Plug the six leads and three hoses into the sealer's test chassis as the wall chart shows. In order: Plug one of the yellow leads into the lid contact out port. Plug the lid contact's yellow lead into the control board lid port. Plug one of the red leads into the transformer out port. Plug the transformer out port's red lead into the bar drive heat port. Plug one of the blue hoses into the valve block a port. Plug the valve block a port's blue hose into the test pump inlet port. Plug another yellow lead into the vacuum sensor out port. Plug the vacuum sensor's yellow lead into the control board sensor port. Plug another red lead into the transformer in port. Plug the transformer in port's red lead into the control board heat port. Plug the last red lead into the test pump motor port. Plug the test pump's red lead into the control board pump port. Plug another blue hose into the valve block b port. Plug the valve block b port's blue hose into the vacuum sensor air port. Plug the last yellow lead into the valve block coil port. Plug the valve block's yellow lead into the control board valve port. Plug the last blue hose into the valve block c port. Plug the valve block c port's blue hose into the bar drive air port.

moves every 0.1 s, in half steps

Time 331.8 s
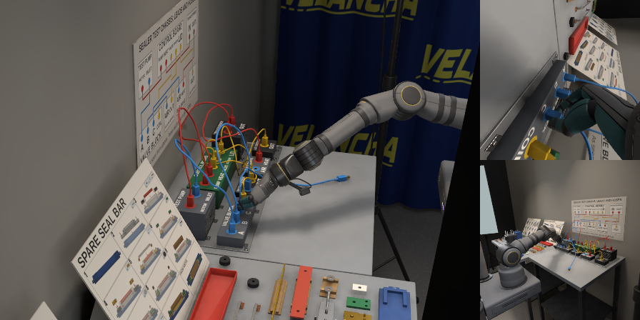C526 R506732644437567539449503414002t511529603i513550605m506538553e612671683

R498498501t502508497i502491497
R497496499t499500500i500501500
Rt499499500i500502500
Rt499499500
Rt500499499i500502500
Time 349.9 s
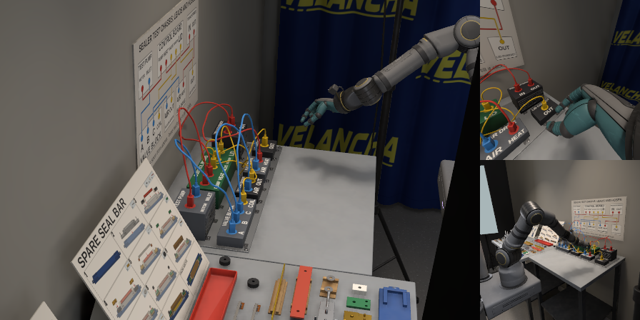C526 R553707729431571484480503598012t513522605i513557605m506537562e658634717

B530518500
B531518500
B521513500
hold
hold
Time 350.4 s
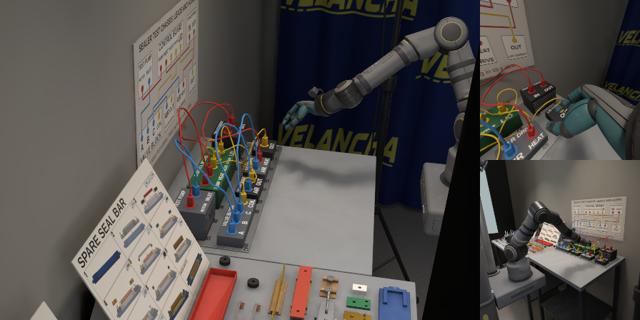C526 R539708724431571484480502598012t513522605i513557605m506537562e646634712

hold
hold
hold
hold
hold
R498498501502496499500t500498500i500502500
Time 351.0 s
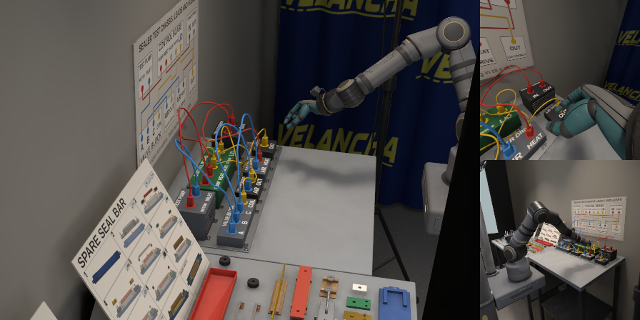C526 R540707724431571484480502598012t513522605i513557605m506537562e646634712

R496496499503492497500
R490494501505484496500
R485492501506476494500
R479490500510468492500
R477488499513460489500
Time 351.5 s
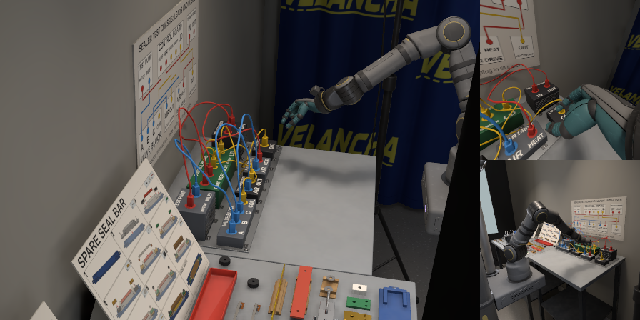C526 R539706724435573480470500595015t513520605i513559605m506537562e646634712

R474486498515456489500
R472484499515454489500
R472484499515454489500
R470482497515454489500
R470482497516454491500
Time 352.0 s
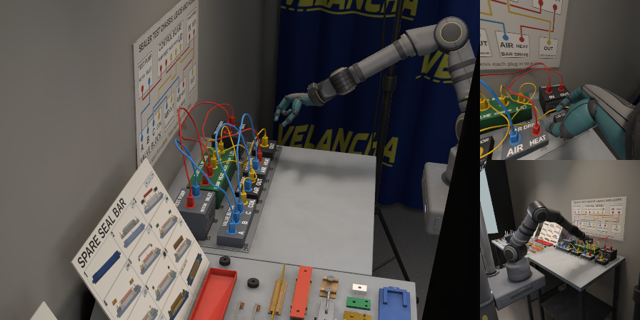C526 R534704723449580470444495582015t513520605i513559605m506537562e644634711

R470482497516454491500
R468486498516454491500
R468488498517452488500
R465492497517452488500
R463496495515452489500
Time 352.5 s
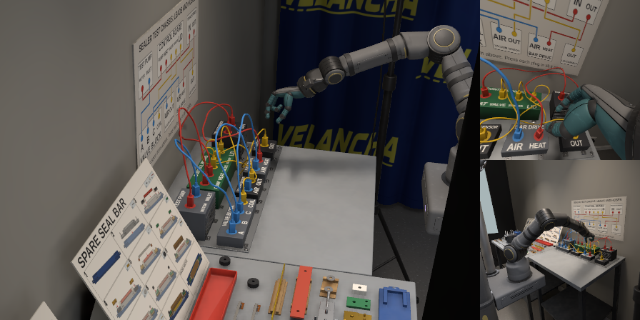C526 R528702722464587466422492561015t513520605i513559605m506537562e643645723

R460498494515452489500
R460500494515452489500
R460502494515452489500
R460504494515454489500
R460504492515454489500
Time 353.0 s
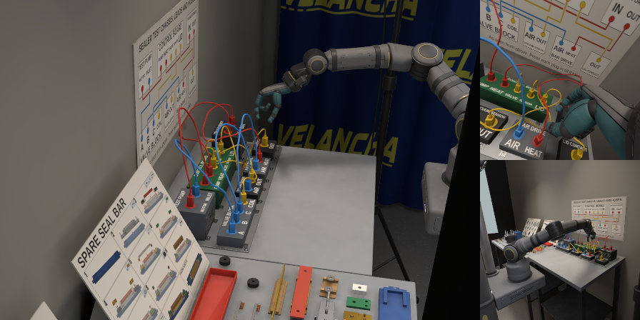C526 R521702721482593467406494534015t513520605i513559605m506537562e634660728

R460504492515454489500
R461504492515458489500
R467504494514462491500
R475502494511470494500
R484502495507478496500
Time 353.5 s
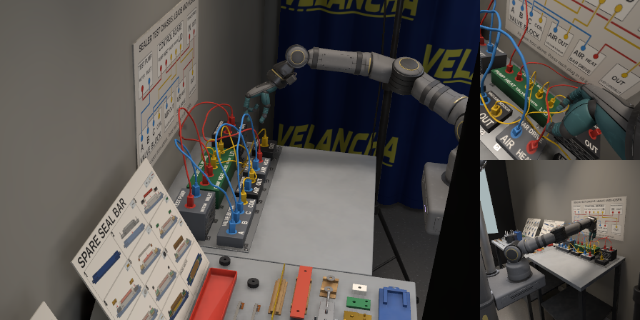C526 R515703720497596472400499507015t513520605i513559605m506537562e620668721

R491500497
hold
hold
hold
hold
B501500500
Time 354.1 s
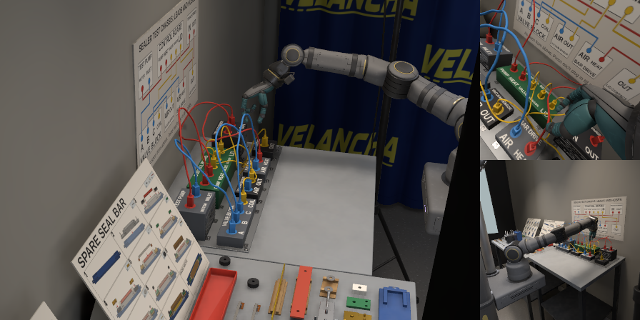C526 R514703720499596474400500502015t513520605i513559605m506537562e616669719

B510501500
B525501500
B539502500
B543502500
B537502500
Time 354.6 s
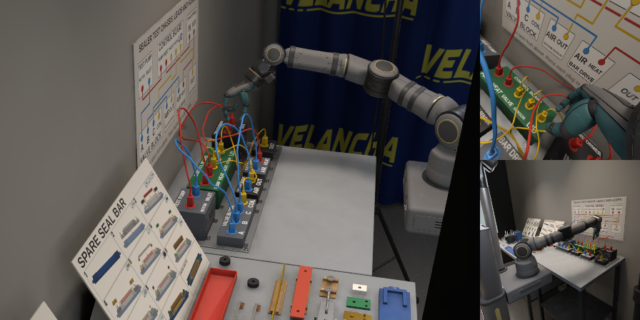C526 R498703722500596474400500502015t513520605i513559605m506537562e604669720

B522501500
hold
hold
hold
hold
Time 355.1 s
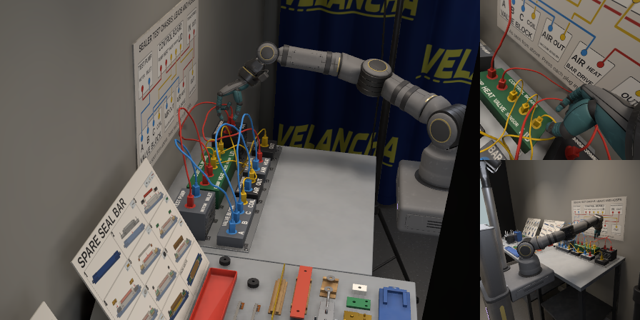C526 R496703722499596474400500502015t513520605i513559605m506537562e598669721

hold
hold
R497504499
R491510499
R484524497
R478536497
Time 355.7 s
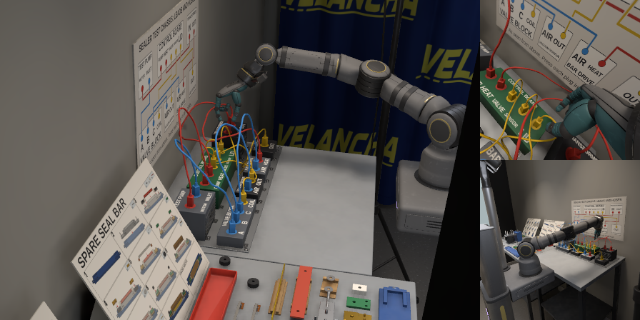C526 R495704722499596474400500502015t513520605i513559605m506537562e597670720

R477548493
R480556490502500499500
R487558487
R493558485
R498554486
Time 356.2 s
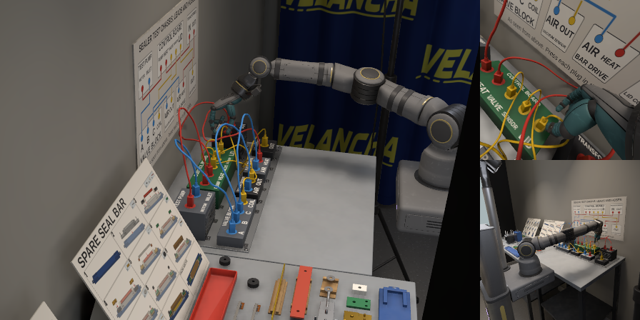C526 R491714720500597474400500502015t513520605i513559605m506537562e594674718

R498552488
R501542489
R499534492
R500524494
R501516496
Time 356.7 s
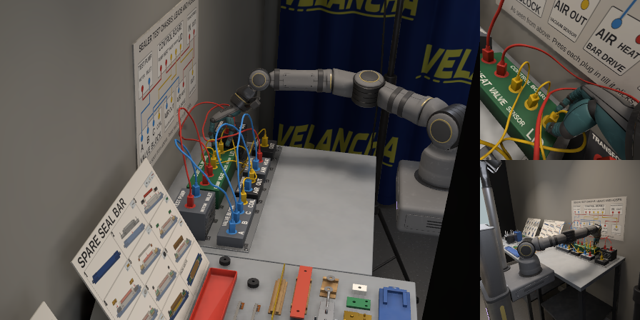C526 R491722718500597474400500502015t513520605i513559605m506537562e595677720

hold
hold
R500500500
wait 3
Rt500506500i500495500
hold
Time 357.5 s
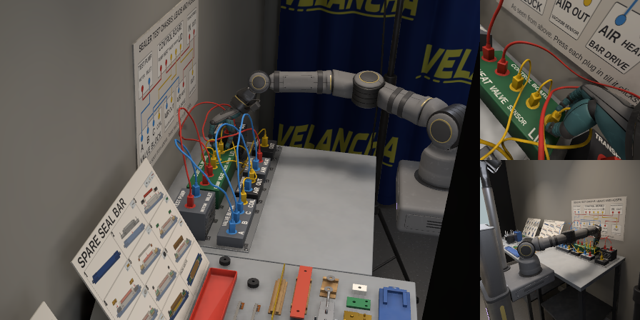C526 R491723718500597474400500502014t513521605i513558605m506537562e595677720

Ri500494500
R503498501t499505500i500494500
Rt499505500i500494500
Rt500499500i501494500
Rt500504498i501494498
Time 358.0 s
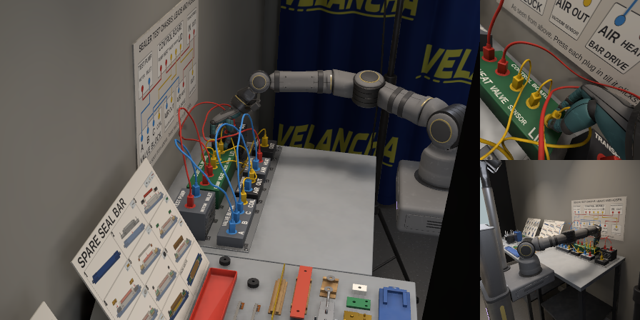C526 R491723718500597474400500502005t513526605i513551606m506537562e595677720

Rt501513495i502486494m500500498
R500500500t502523491i503480490m500500497
Rt502524491i504479490
Rm500500497
Rt504522491m500500497
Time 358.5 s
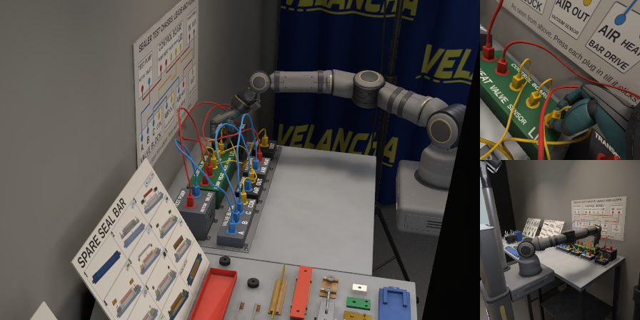C526 R491723718500597474400500502002t510528604i516549605m506537559e595677720

Rt505522491i502478490
Rt505522491m500500497
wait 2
Rt505523491m500500498
hold
R501498502
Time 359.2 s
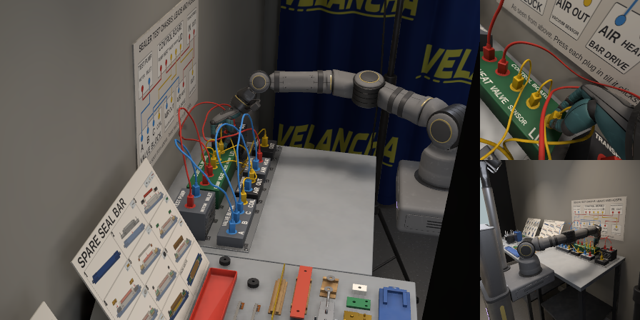C526 R491723718500597474400500502002t510528604i513549605m506537555e595677720

R501496502m500500498
hold
hold
R500500500t505527488i505473486m500501499
R500504500t506533483i507468481
R500506500t507534482i507467480
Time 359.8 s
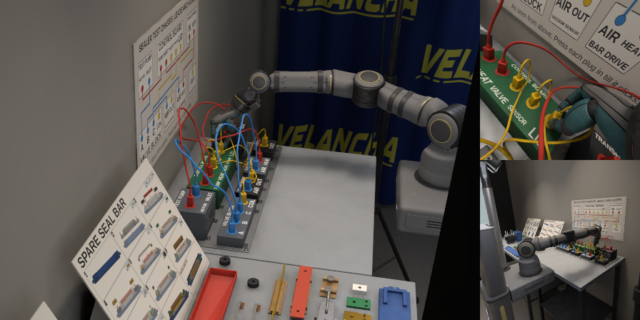C526 R491723718500597474400500502002t510529604i514549605m506538553e595677720

R500508500
R500510500
hold
Ri507467480
R501508502
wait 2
R501504502
R500500500i507467480
Rt505525489i504475487m500500501
Rt503506498i501494497m500500503
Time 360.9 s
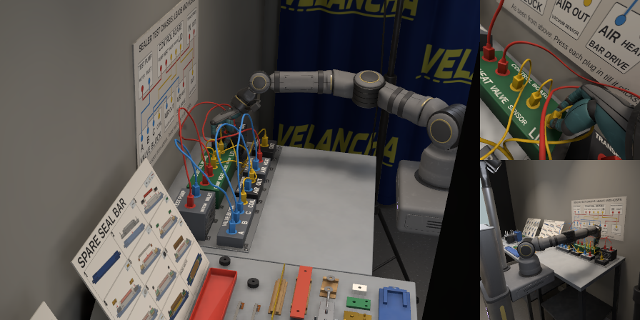C526 R491723718499597474400500502002t510529604i514549605m506538553e595677720

Rt503493501i499508500m500499505
R500500500t502491501i498510500m499498507
Rt502490500i498510500m500498504
Rt501494500i499505500m500500504
Rt500498500i500501500m500500502
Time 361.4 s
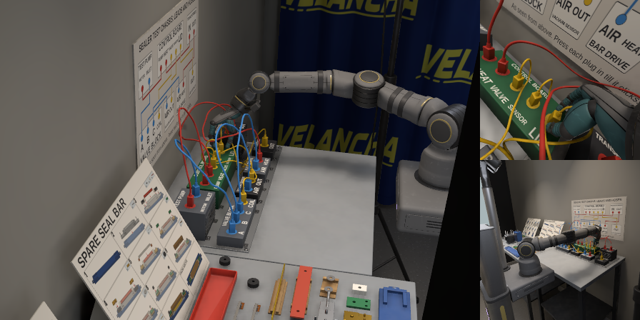C526 R491724718500597474400500502016t513519604i512560605m506536560e595677720

Rt500501500i500499500
R501494502
R501488504i500499500
R500476506
R501464508
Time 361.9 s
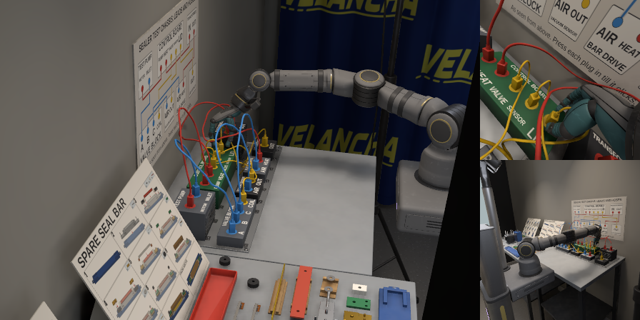C526 R491722718500597474400500502015t513520604i513559605m505536562e595677720

R502450512
R505438515m500501501
R513426519
R523420518e516470510
R539416517
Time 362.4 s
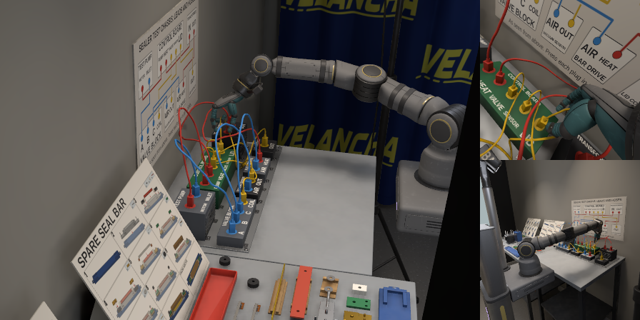C526 R493710721500597474400500502015t513520604i513559605m505537564e595672719

R555418514m500500498
R564424511
R568432507m500499497
R558448504m500499497
R542474499
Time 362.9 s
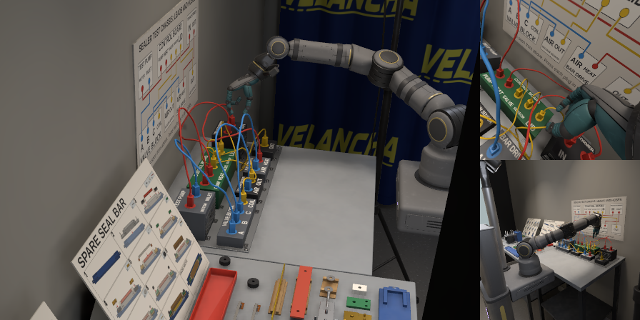C526 R504698723499597475400500502015t513520604i513559605m505537563e607664727

R525486498
hold
hold
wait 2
R513498500498500501500
R527498500494502500500
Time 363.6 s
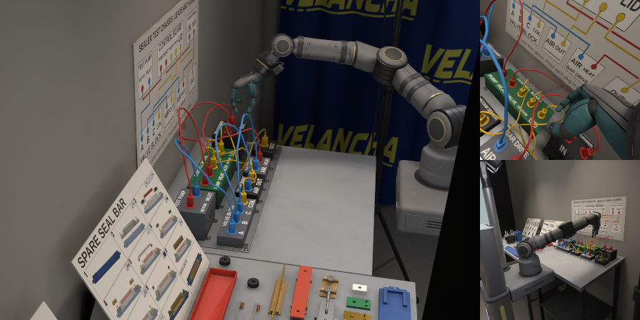C526 R506697722500597474400500502015t513520604i513559605m505537563e610662729

R556496497490502501500
R582496494484504501500t500497500i500503500e588492543
R611494491478504503500t500491500i500508500e619492549
R631494489473506502500t500488500i500511500e639498547
R639502486472506503500i500509500e648506540
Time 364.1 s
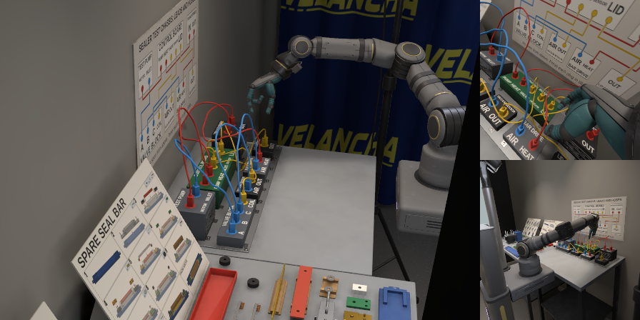C526 R521696721497594465400499505025t513513604i513565605m505537563e627660736

R637514483469506502500e647518530
R628534479467506502500e636534523
R617550477465508501500e625548516
R607564474465508501500
R600574472463508502500
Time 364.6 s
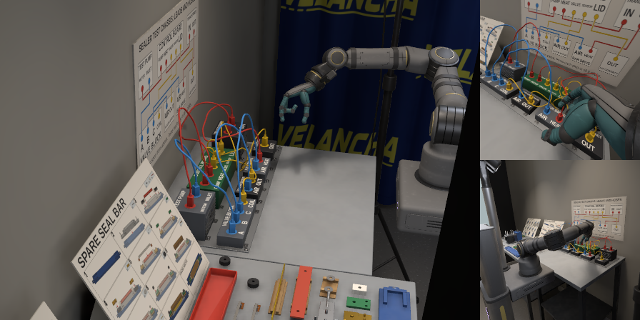C526 R545702717493585447401498510033t513508604i513570605m505537563e653666740

R600580472463508504500
R598584470463508504500
R598584470463508504500
R596582471463506504500
R589576471467506502500
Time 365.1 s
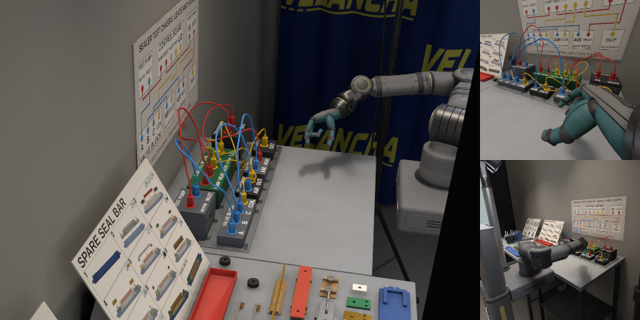C526 R564717711488570429401499516033t513508604i513570605m505537563e673680737

R578568475472506503500e581578452
R558552479477504501500
R541536484484502501500
R524520490
R513512496496500499500
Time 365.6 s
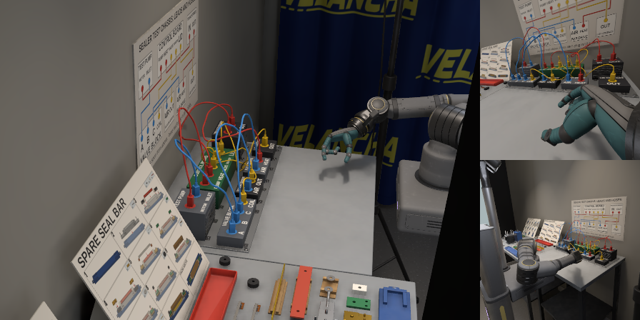C526 R575727707484558420402500519033t513508604i513570605m505537563e685691730

hold
hold
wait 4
R496500499
hold
hold
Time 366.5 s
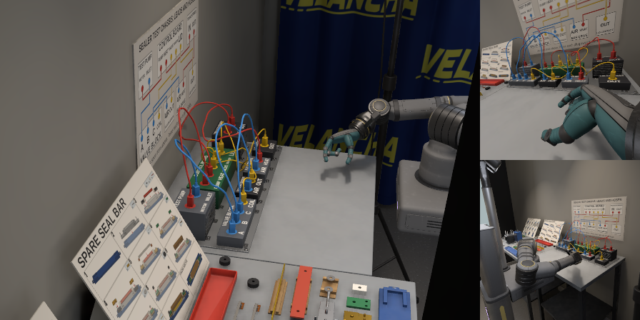C526 R576727706484557420402500519033t513508604i513570605m505537563e686692730

hold
hold
hold
hold
hold
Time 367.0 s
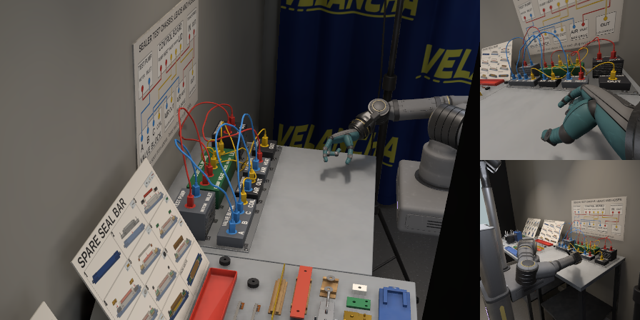C526 R576727706484557420402500519033t513508604i513570605m505537563e685692730

hold
hold
